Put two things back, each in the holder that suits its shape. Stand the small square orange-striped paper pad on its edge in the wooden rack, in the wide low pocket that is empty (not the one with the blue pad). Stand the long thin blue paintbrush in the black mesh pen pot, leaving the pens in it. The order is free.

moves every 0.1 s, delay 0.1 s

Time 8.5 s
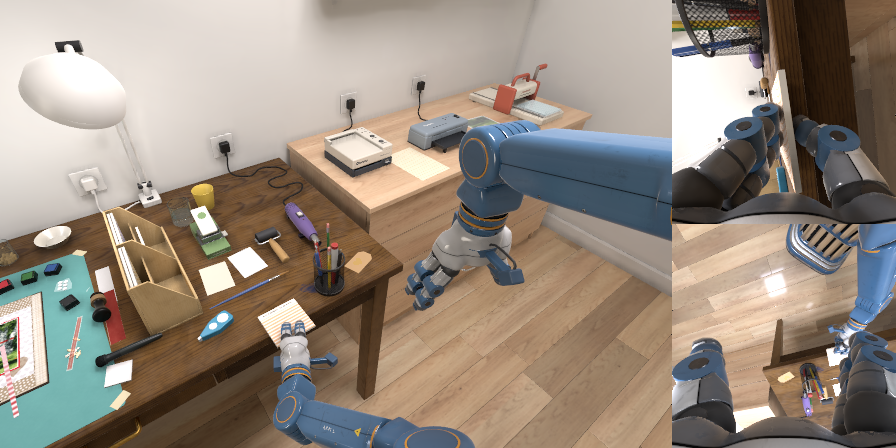C538 R548603347500600500403500477115t500428616i515570617m485570617e568532274 L476683381486521597503598480003t500515616i515490620m485489621e530625289

L498476500500499499500e501467514
L493464502499495495500t500492495i500504497e498444522
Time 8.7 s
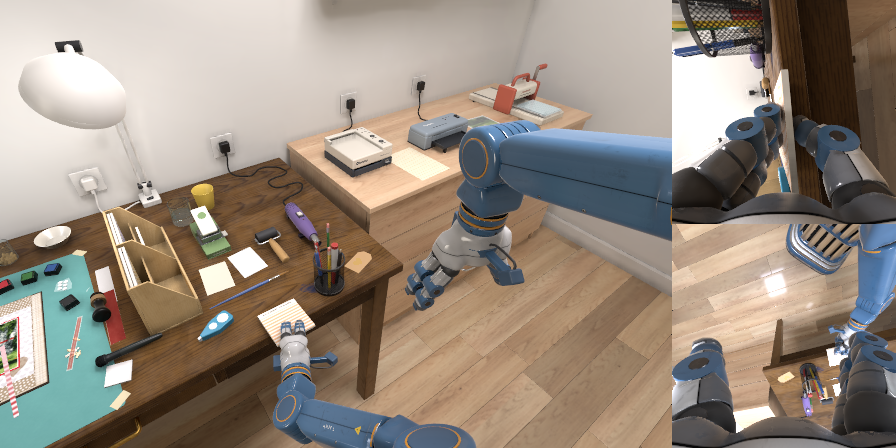C538 R548603347500600500403500477115t500428616i515570617m485570617e568532274 L476681381486520597503598480002t500515616i515491620m485489620e531622290

L488456505499490490500i500504497e495435521
L485452506499487488500e493437512
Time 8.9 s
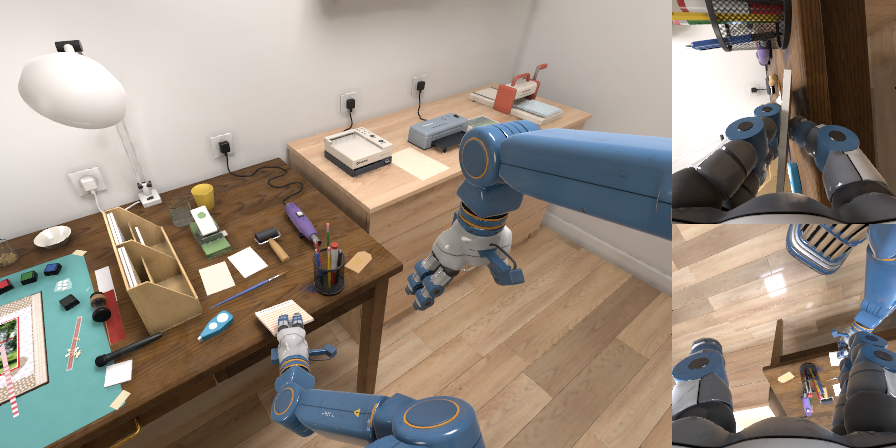C538 R548603347500600500403500477115t500428616i515570617m485570617e568532274 L475673381483522596507598479001t500513615i515491620m485489621e530610294

L485455506499488488500e493442505
L491472503499493493500
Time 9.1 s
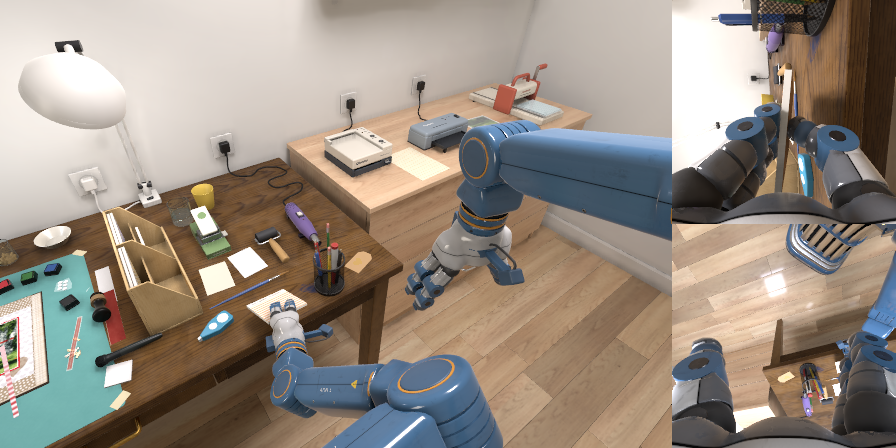C538 R548603347500600500403500477115t500428616i515570617m485570617e568532274 L471663382476524594518596480001t500513615i516491620m485489621e529596297

L497491501500497498500
hold
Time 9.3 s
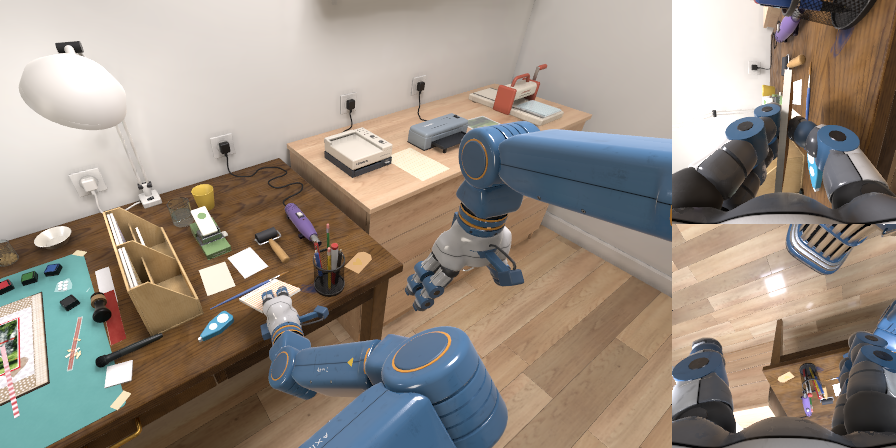C538 R548604347500600500403500477115t500428616i515570617m485570617e568532275 L469656383472527592525595480001t500513615i516491620m485489621e527588298

hold
L492494505500495495500
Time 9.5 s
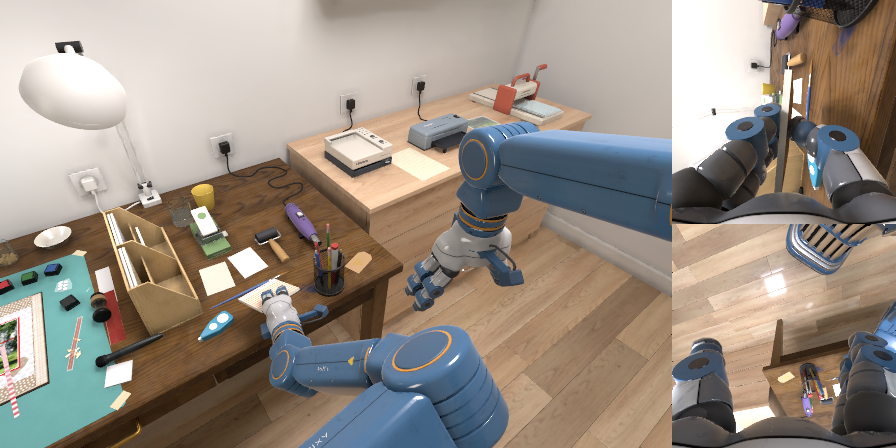C538 R548604347500600500403500477115t500428616i515570617m485570617e568532274 L469656383471527592526595481001t500513615i516491620m485489621e527588298

L484489510499489489500
L480488512499487487500
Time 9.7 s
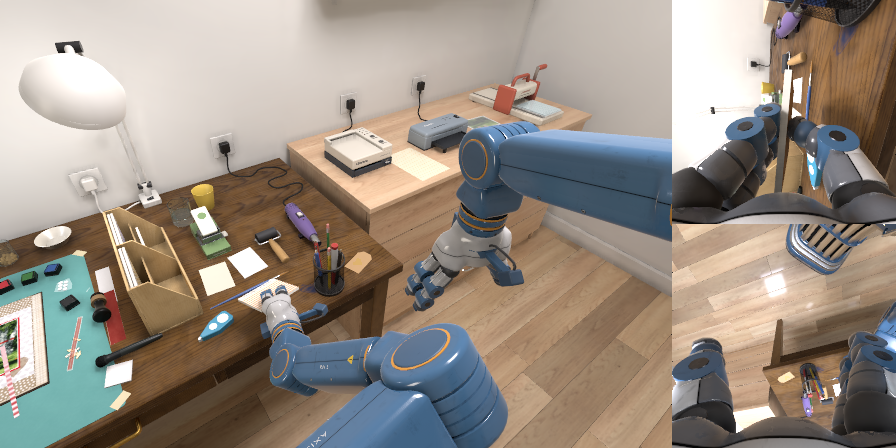C538 R548604347500600500403500477115t500428616i515570617m485570617e568532275 L468655384469528591529594482001t500513615i516491620m485489620e526586299

L480488511500487487500
L481487511500487487500
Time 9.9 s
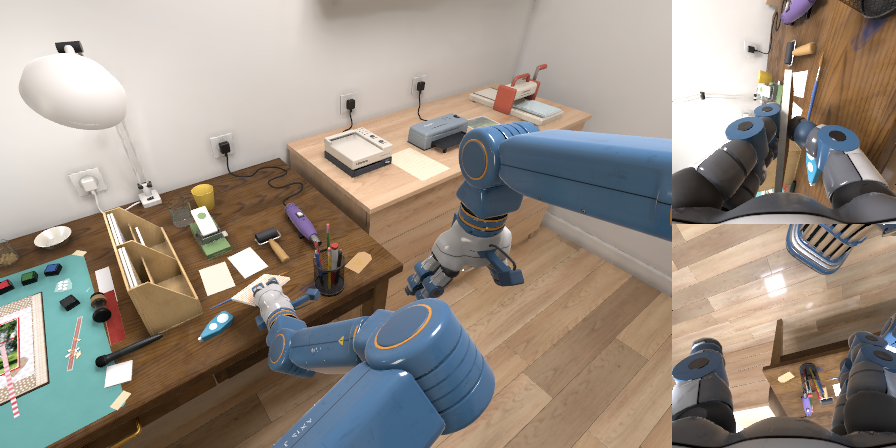C538 R548604347500600500403500477115t500428616i515570617m485570617e568532274 L463653387463532587541590484001t500513615i516491620m485489620e522580302

L481487511499488487500
L480488511499488488500
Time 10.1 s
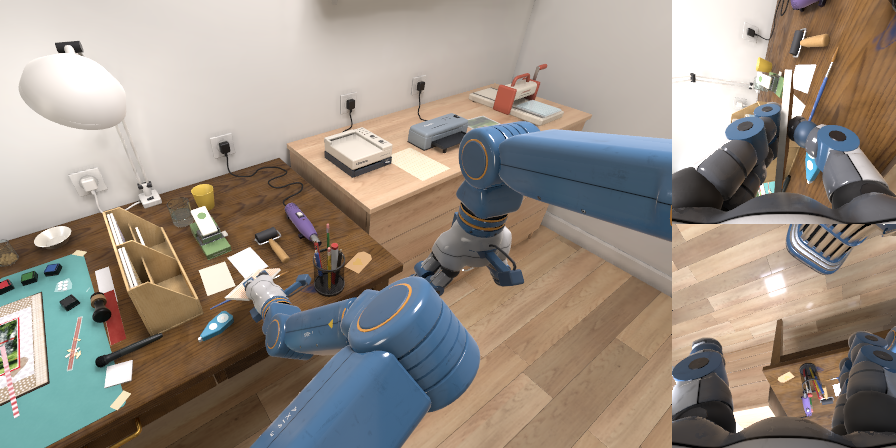C538 R548604347500600500403500477115t500428616i515570617m485570617e568532274 L459650390458536583551585489001t500513615i516491620m485489620e518575304

L481488512500487488500
L481489512500487487500
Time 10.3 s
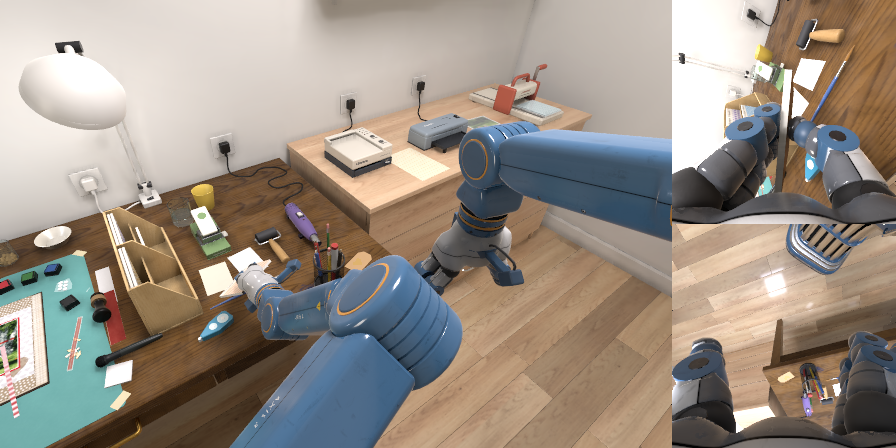C538 R548604347500600500403500477115t500428616i515570617m485570617e568532274 L455647392454541579560580493001t500513615i516491620m485489620e514571306

L481490511499488487500
L479490511499487488500
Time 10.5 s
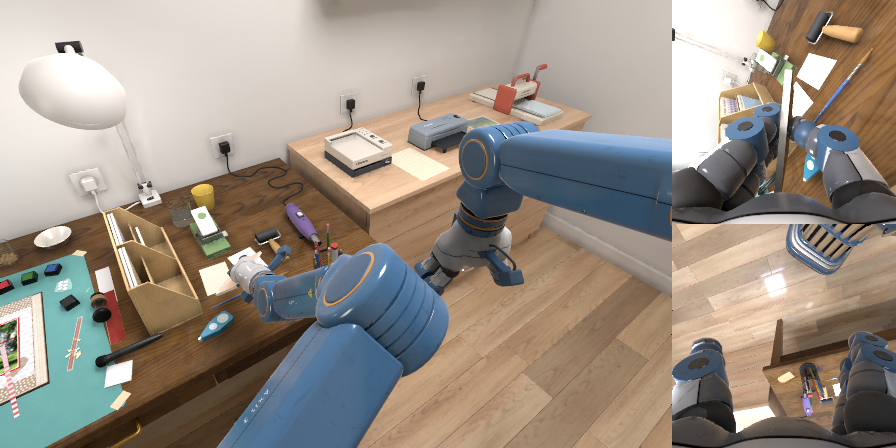C538 R548604347500600500403500477115t500428616i515570617m485570617e568532274 L450645395450546574568574500001t500513615i516491620m485489621e510568308

L479491512499487488500i499504497m499508496
L480492512499488487500
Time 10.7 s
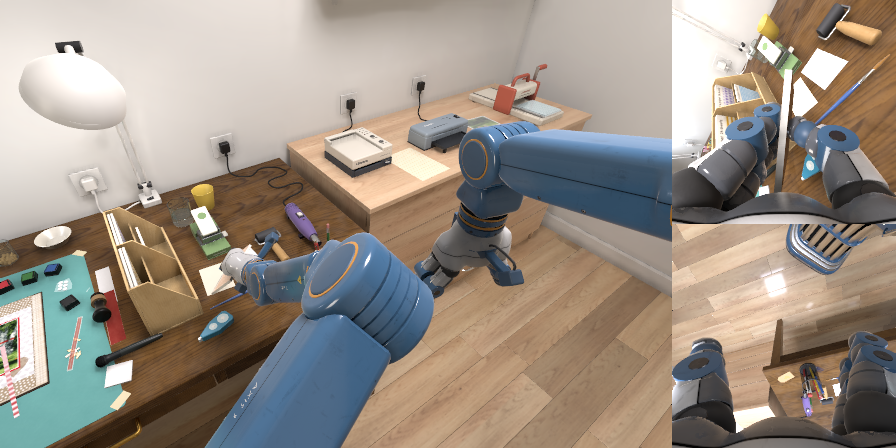C538 R548604347500600500403500477115t500428616i515570617m485570617e568532274 L446643398448551568574567507001t500513615i516491620m485489621e508567310

L479493512500488487500
L478494512500487488500
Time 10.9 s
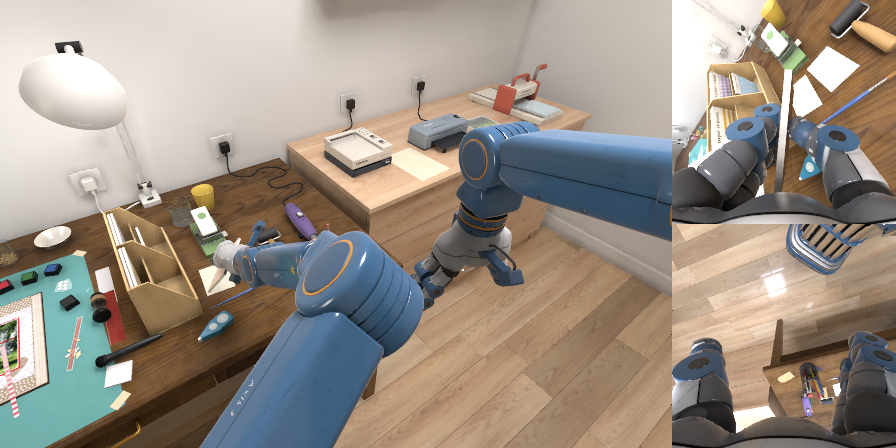C538 R548604347500600500403500477115t500428616i515570617m485570617e568532274 L441641401447557563580559513001t500513615i515491620m485489620e505568312

L478495512499487488500
L478497513499488487500
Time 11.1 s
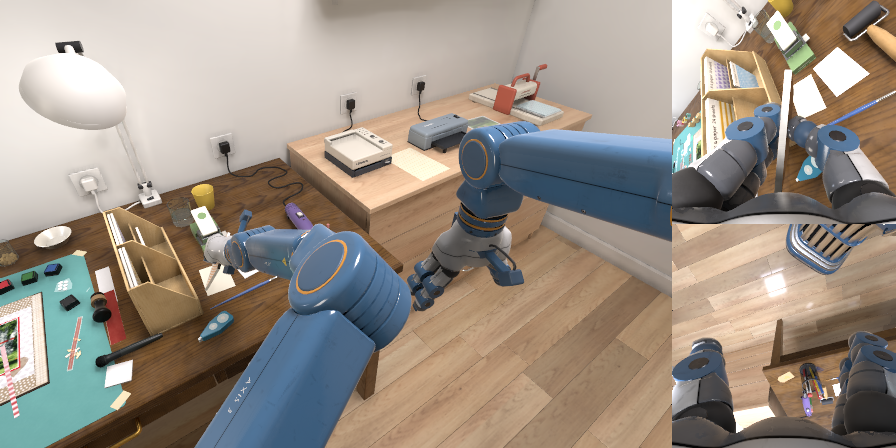C538 R548604347500600500403500477115t500428616i515570617m485570617e568532275 L436640404447562557583551522001t500513615i515491620m485489620e504572315

L476498513500488487500
L475498513500487488500
